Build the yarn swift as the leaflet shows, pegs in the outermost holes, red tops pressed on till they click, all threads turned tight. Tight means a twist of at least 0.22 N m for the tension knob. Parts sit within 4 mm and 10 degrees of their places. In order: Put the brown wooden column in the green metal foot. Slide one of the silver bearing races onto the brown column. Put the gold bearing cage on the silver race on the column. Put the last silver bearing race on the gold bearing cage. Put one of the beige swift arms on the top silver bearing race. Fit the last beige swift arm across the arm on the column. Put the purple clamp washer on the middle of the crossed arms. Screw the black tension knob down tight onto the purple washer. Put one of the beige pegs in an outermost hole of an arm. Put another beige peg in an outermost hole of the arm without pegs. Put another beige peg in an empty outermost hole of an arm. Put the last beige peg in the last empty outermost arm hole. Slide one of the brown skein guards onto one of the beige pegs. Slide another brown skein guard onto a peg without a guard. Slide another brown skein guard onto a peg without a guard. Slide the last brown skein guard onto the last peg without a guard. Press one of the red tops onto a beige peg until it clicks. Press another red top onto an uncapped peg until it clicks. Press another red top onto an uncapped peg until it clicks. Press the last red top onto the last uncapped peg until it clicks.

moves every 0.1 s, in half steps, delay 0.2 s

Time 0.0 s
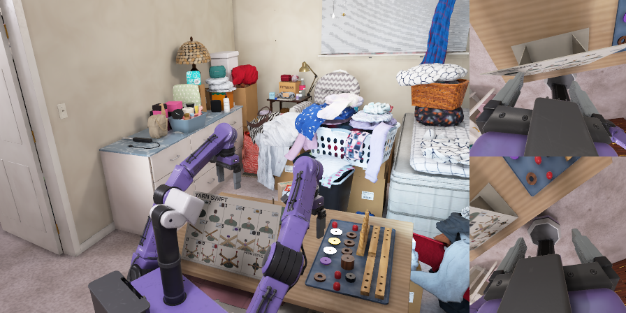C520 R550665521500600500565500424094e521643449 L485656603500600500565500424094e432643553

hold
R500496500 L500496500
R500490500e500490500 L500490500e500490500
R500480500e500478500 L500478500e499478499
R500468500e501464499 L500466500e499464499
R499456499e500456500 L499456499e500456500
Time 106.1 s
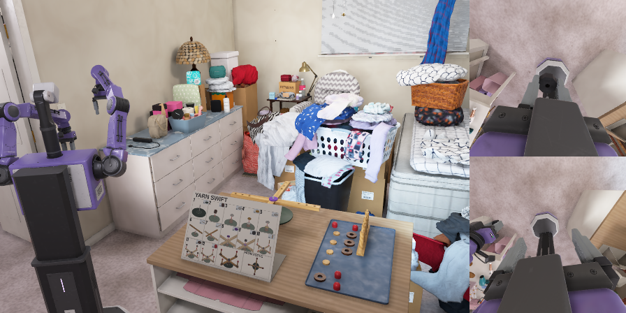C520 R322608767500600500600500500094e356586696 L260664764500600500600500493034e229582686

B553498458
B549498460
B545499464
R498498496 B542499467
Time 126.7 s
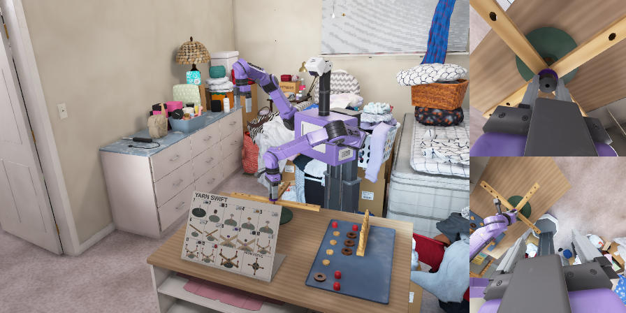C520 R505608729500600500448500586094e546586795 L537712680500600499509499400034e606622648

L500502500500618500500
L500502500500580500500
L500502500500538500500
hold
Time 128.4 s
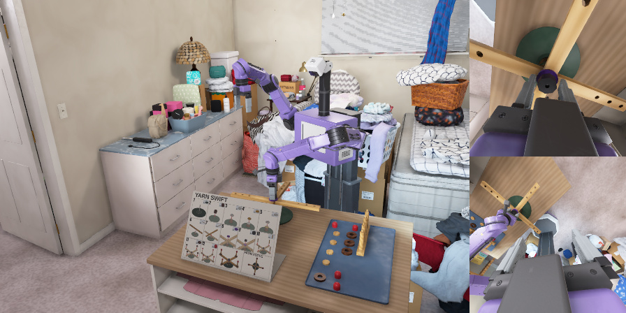C520 R505608729500600500448500586094e546586795 L537712680500600500495500400047e606622648

L500498500500384500500e490466526
L500498500500384500500
L500500500500382500500
L500500500500382500500
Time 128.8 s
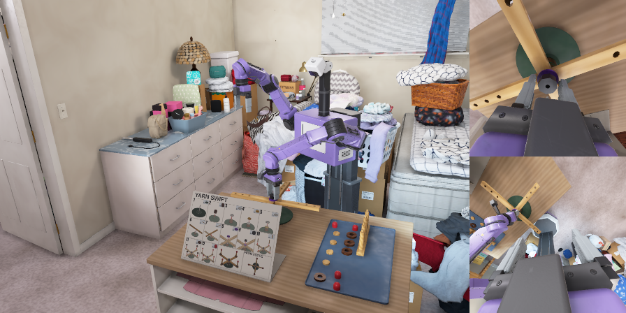C520 R505608729500600500449500586094e546586795 L537712680500600500566500425047e604616653

L500500500500382500500
L500498500500384500500
L500500500501384499500e488470540
L500500500501384499500
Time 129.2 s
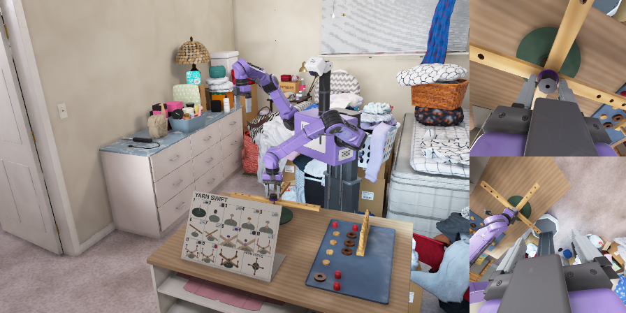C520 R505608729500600500448500586094e546586795 L537712680500600500600500492047e602608661

L500500500500382500500
L501498499500382500500
L501500501500384500500
L501500501500384500500
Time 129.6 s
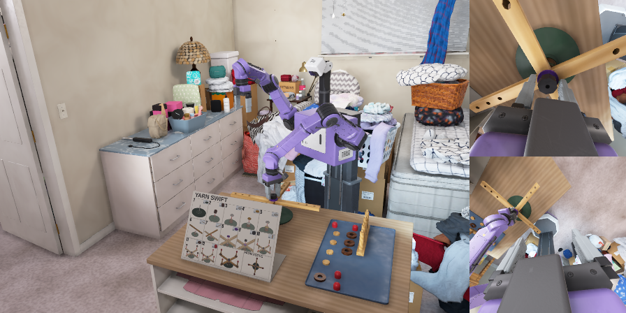C520 R505608729500600500448500586094e546586795 L537712680500600500577500563047e599602670

L500500500500384500500
L500500500500384500500e488486549
L500500500500384500500
L500500500500384500500
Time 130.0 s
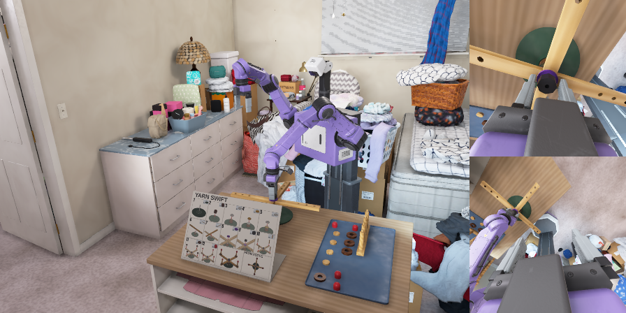C520 R505608729500600500449500586094e546586795 L537712680500600500512500599047e597599680

L500500500500384500500
L500498500500398500500
L500498500500426500500
L500500500500458500500
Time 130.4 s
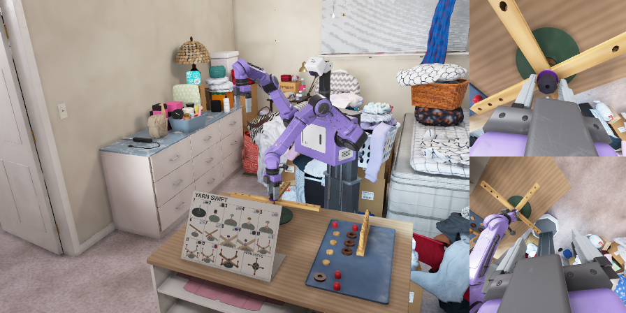C520 R505608729500600500448500586094e546586795 L537712680500600500435500576047e595597690

hold
hold
L500500500500500500500
L501500501500500500474
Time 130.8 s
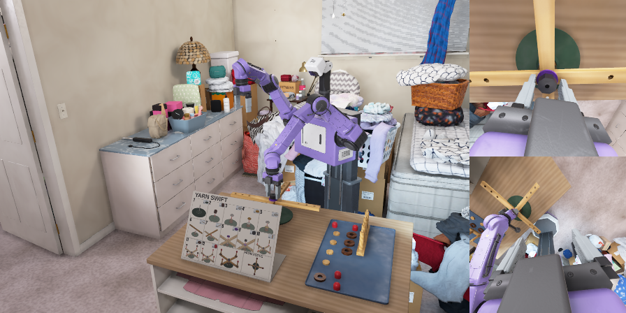C520 R505608729500600500448500586094e546586795 L537712680500600500422500562047e594597692

hold
hold
hold
L500500500500524500500
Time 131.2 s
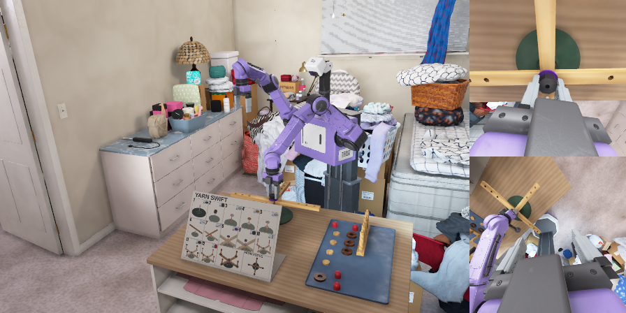C520 R505608729500600500448500586094e546586795 L537712680500600500421500562034e594597692

L500500500500566500500
L500500500500600500500
L500500500500616500500
L500500500500620500500
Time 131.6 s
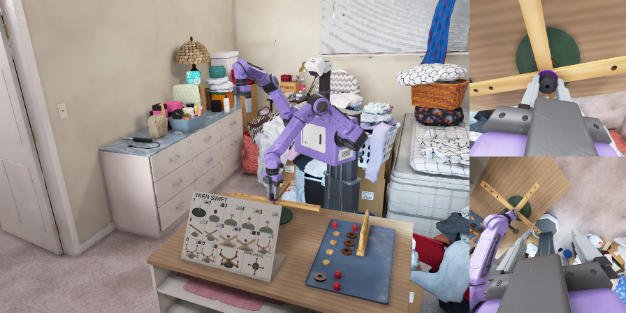C520 R505608729500600500448500586094e546586795 L537712680500600500447500585034e595597688

L500498500500620500500
L500498500500620500500
L500498500500620500500
L500498500500620500500e517524437
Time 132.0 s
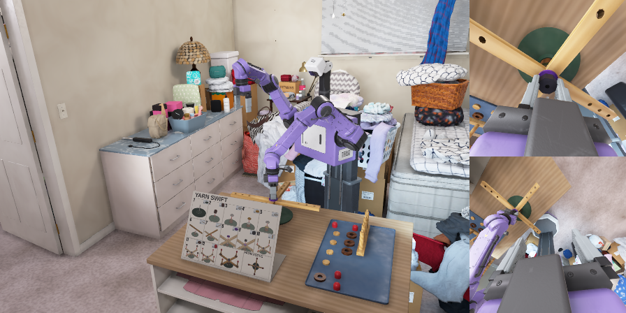C520 R505608729500600500448500586094e546586795 L537712680500600500523500597034e598599677

L500498500500620500500
L500498500500620500500
L500498500500620500500
L500498500500620500500
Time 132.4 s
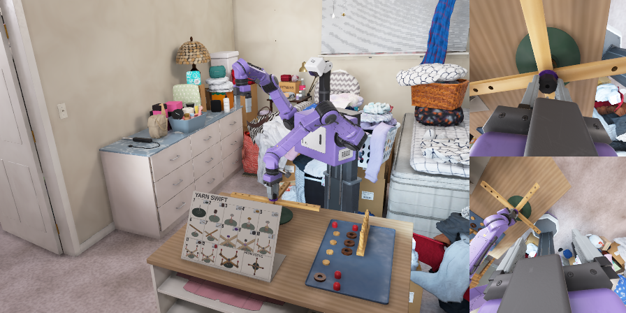C520 R505608729500600500449500586094e546586795 L537713680500600500585500553034e600604666

L500498500500620500500
L500498500500620500500e513540453
L500498500500620500500
L500498500500620500500
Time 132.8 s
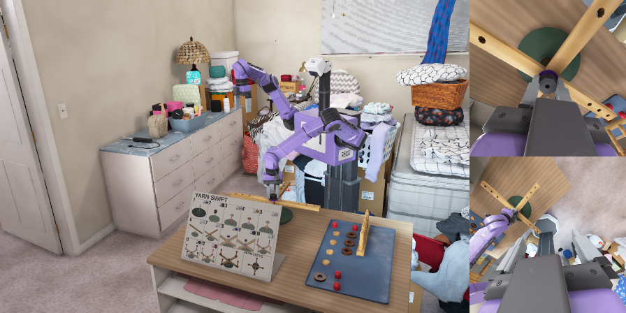C520 R505608729500600500449500586094e546586795 L537713680500600500597500477034e603611657

L500498500500620500500
L500498500500620500500e511542467
L500498500500620500500
L500498500500620500500
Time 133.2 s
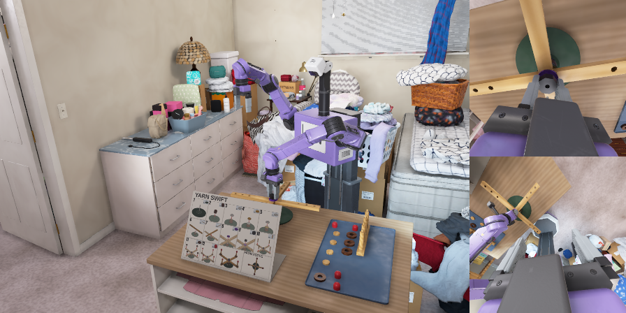C520 R505608729500600500448500586094e546586795 L537713680500600500544500410034e605618651

L500498500500620500500
L500498500500620500500
L500498500500620500500e510536480
L500496500500596500500
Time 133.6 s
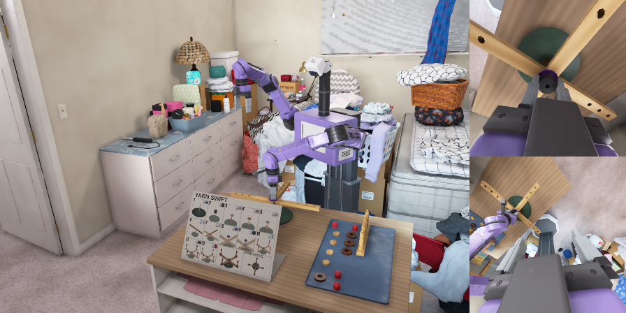C520 R505608729500600500448500586094e546586795 L537713680500600500468500405034e606625646

L500496500500556500500
hold
hold
hold
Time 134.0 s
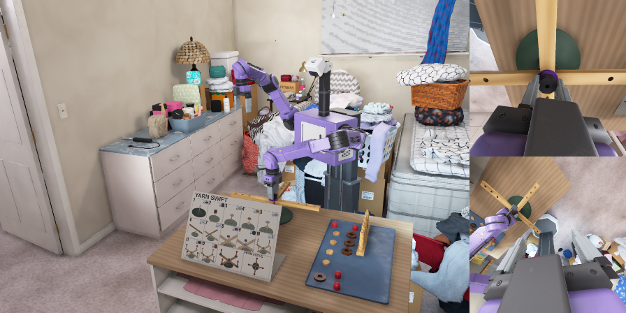C520 R505608729500600500449500586094e546586795 L537713680500600500438500422034e607629644

L500496500500498500513
hold
hold
L501502501500500500500
L501502501500494500500
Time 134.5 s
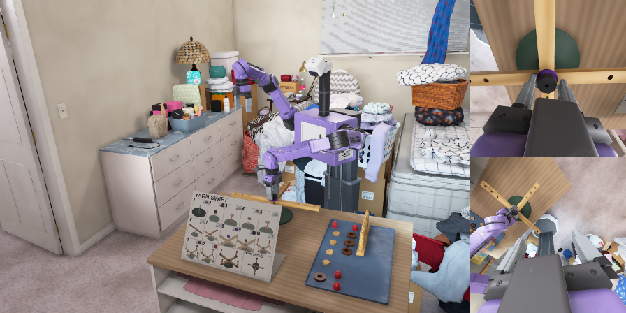C520 R505608729500600500448500586094e546586795 L537712680500600500438500422047e607629644

L501502501500458500500
L500500500500418500500e496478510
L499500501500390500500
L499498501500384500500
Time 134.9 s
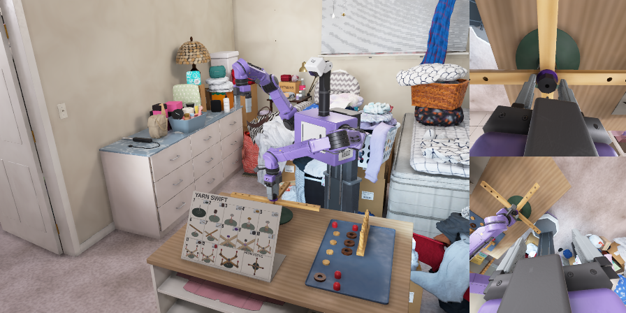C520 R505608729500600500448500586094e546586795 L537712680500600500451500413047e607627645

L500498500500382500500e492464520
L500498500500382500500
L501500501500382500500
L501500501500384500500e491464527
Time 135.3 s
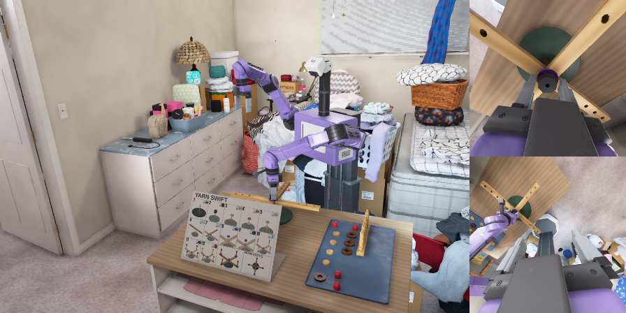C520 R505608729500600500449500586094e546586795 L537712680500600500524500403047e605620649

L500500500500384500500
L500500500500384500500
L500498500500382500500
L500498500500382500500e489466539
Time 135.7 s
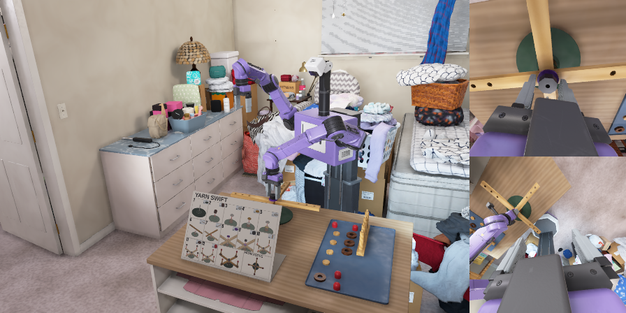C520 R505608729500600500448500586094e546586795 L537712680500600500585500447047e603613655

L500500500499384499500
L500500500499384499500
L500500500500384500500
L500498500500382500500
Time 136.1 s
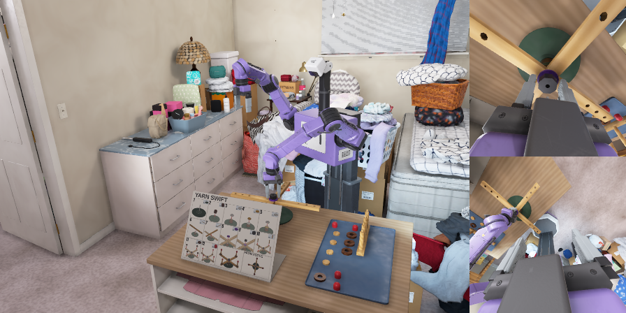C520 R505608729500600500449500586094e546586795 L537713680500600500596500529047e601606663

L500500500500382500500
L500498500500384500500e487478547
L500500500500384500500
L500500500500384500500
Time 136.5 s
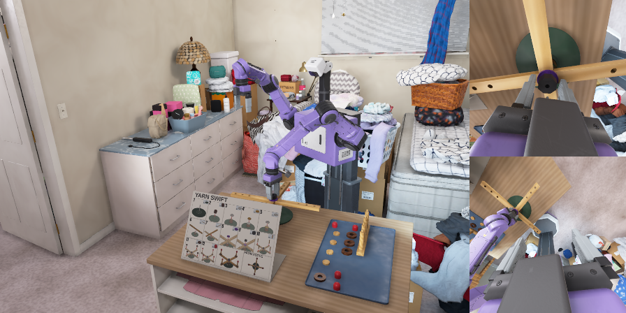C520 R505608729500600500449500586094e546586795 L537712680500600500548500588047e599601673

L500500500500384500500
L500498500500384500500
L501498501500384500500
L500500500500388500500
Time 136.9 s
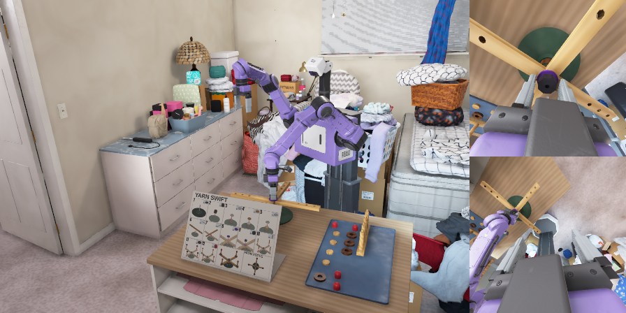C520 R505608729500600500448500586094e546586795 L537712680500600500484500599047e596598683

L500500500500412500500
L500500500500442500500
L500500500500472500500
hold
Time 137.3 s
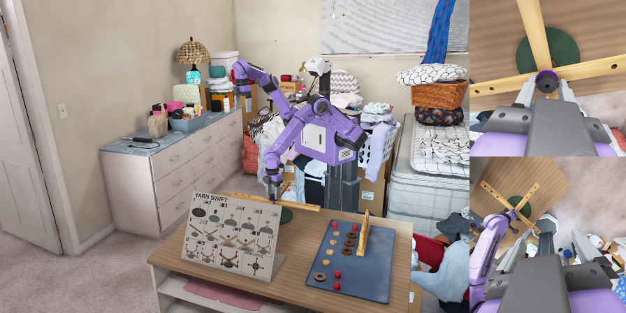C520 R505608729500600500448500586094e546586795 L537712680500600500427500568047e594597691

hold
L500500500500500500474
hold
hold
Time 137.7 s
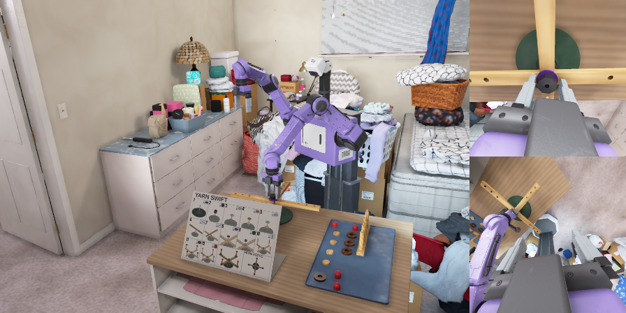C520 R505608729500600500448500586094e546586795 L537712680500600500422500562038e594597692

hold
L500500500500508500500
L500500500500544500500
L501500501500584500500
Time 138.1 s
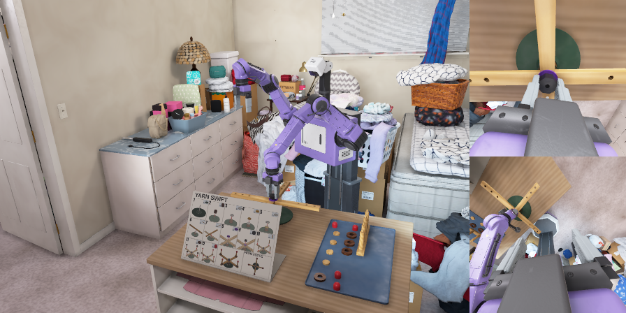C520 R505608729500600500448500586094e546586795 L537712680500600500424500565034e594597692

L501500501500612500500
L501500501500620500500
L501500501500620500500e516512436
L500500500500620500500
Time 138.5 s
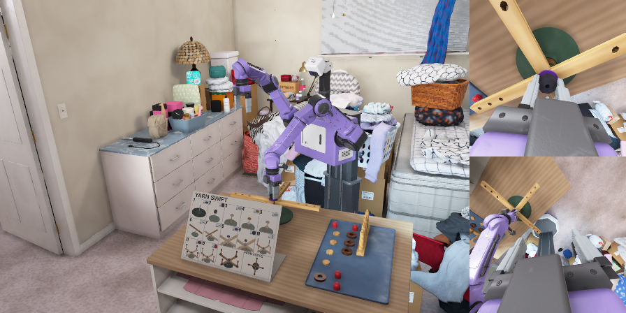C520 R505608729500600500448500586094e546586795 L537712680500600500484500599034e596598684

L500500500500620500500
L500500500500620500500
L500500500500620500500
L500500500500620500500
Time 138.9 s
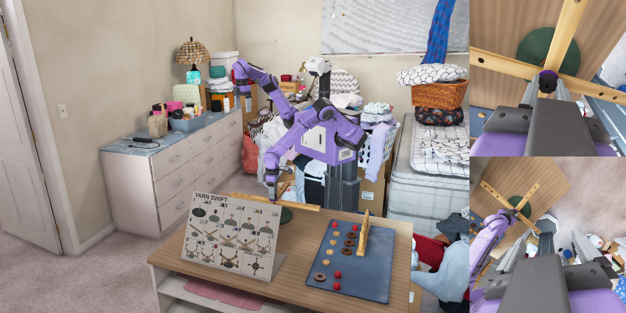C520 R505608729500600500449500586094e546586795 L537712680500600500550500586034e599601672

L500498500500620500500
L500498500500620500500
L500498500500620500500e515538448
L500498500500620500500
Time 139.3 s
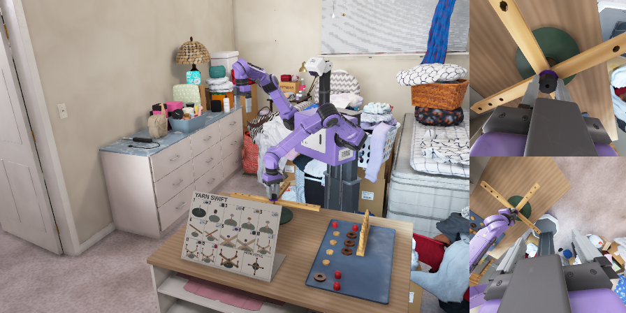C520 R505608729500600500449500586094e546586795 L537712680500600500597500526034e601606663

L500498500500620500500
L500498500500620500500
L500498500500620500500e512542463
L500498500500620500500
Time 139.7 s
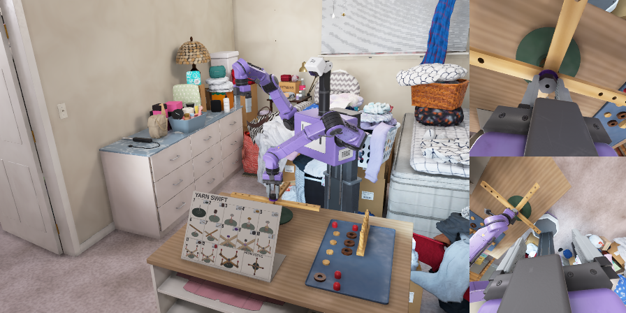C520 R505608729500600500449500586094e546586795 L537713680500600500586500450034e604614654

L500498500500620500500
L500498500500620500500
L500498500500620500500e509540476
L500498500500620500500
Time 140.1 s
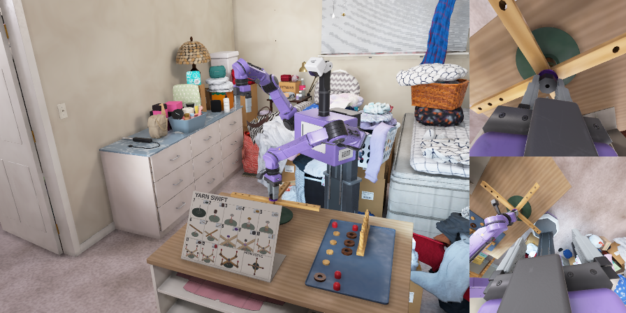C520 R505608729500600500449500586094e546586795 L537713680500600500516500401034e606621649

L500498500500620500500
L500498500500614500500
L500498500500578500500
hold
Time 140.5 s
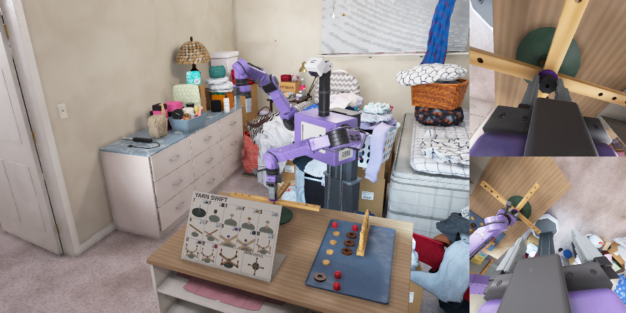C520 R505608729500600500449500586094e546586795 L537713680500600500451500413034e607628645

hold
hold
L500498500500500500513
hold
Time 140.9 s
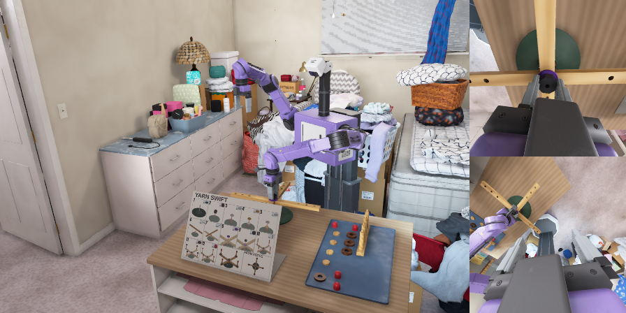C520 R505608729500600500449500586094e546586795 L537713680500600500438500422034e607629644

hold
hold
L501500501500492500500e499504499
L499500501500458500500e497494503
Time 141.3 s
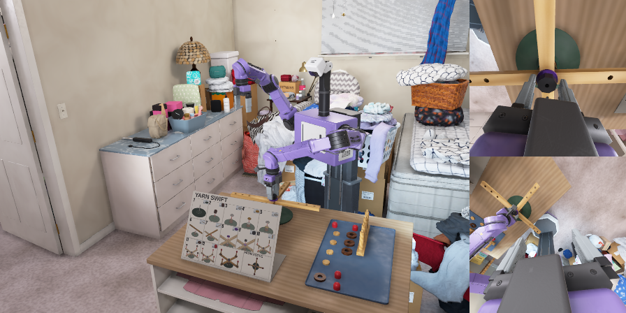C520 R505608729500600500448500586094e546586795 L537712680500600500438500422047e607629644

L500500500500418500500
L500500500500392500500
L500498500500384500500e494466519
L501500501500382500500
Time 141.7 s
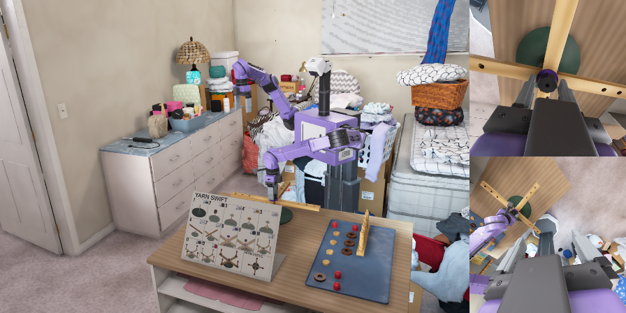C520 R505608729500600500448500586094e546586795 L537712680500600500476500403047e607625646

L500500500499382499500
L500500500499382499500e490462526
L500498500500384500500
L500498500500384500500
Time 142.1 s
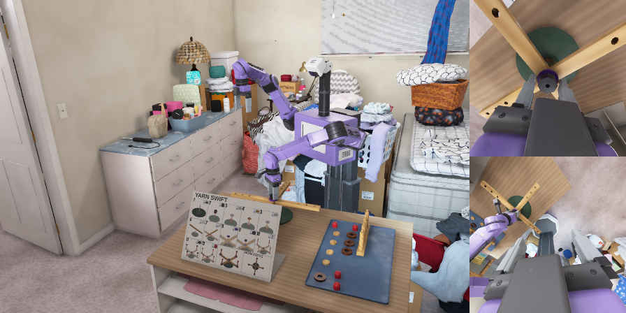C520 R505608729500600500449500586094e546586795 L537712680500600500551500414047e605619650

L500500500500384500500
L500500500500382500500e489464536
L500500500500382500500
L500498500500382500500
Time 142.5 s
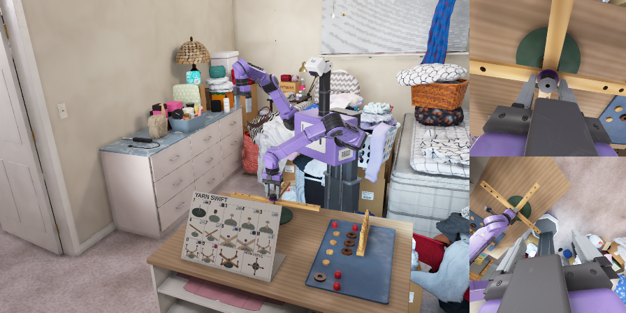C520 R505608729500600500448500586094e546586795 L537712680500600500596500473047e603612657

L500498500500384500500
L500500500500384500500e486470544
L501500501500384500500
L500500500500382500500
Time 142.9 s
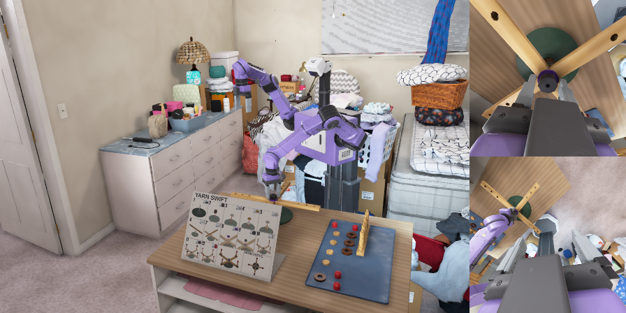C520 R505608729500600500449500586094e546586795 L537712680500600500588500547047e601605665

L500500500500382500500
L500500500500384500500
L500498500500384500500
L500498500500384500500
